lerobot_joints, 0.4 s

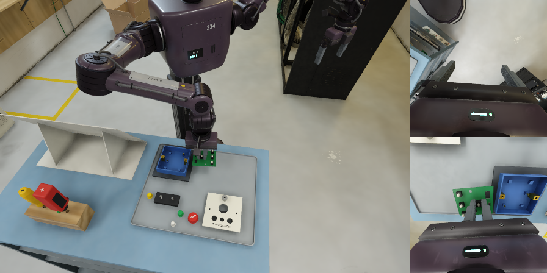R joints 106 39 -115 110 -72 6 9, 442 -157 86, 0 0 -100, -49 -87 0, 13. L joints 7 134 -8 109 -75 41 109, 365 465 292, 0 0 -100, 0 100 0, 110. Torso joints 776. Base. Camera 900 -367 822, -57 28 -78, 45 89 -1
{"right_j1.pos": 106.1, "right_j2.pos": 38.6, "right_j3.pos": -115.0, "right_j4.pos": 110.2, "right_j5.pos": -72.0, "right_j6.pos": 6.4, "right_j7.pos": 9.3, "right_grip.pos": 12, "left_j1.pos": 7.0, "left_j2.pos": 133.9, "left_j3.pos": -7.9, "left_j4.pos": 108.8, "left_j5.pos": -74.5, "left_j6.pos": 41.3, "left_j7.pos": 108.6, "left_grip.pos": 100, "t1.pos": 775.6, "forward.pos": 0.0, "left.pos": 0.0, "turn_left.pos": 0.0}

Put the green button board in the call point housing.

{"right_j1.pos": 108.9, "right_j2.pos": 46.8, "right_j3.pos": -117.7, "right_j4.pos": 117.9, "right_j5.pos": -72.1, "right_j6.pos": 4.8, "right_j7.pos": 45.8, "right_grip.pos": 0, "left_j1.pos": 7.0, "left_j2.pos": 133.9, "left_j3.pos": -7.9, "left_j4.pos": 108.7, "left_j5.pos": -74.5, "left_j6.pos": 41.3, "left_j7.pos": 108.6, "left_grip.pos": 100, "t1.pos": 775.0, "forward.pos": 0.0, "left.pos": 0.0, "turn_left.pos": 0.0}
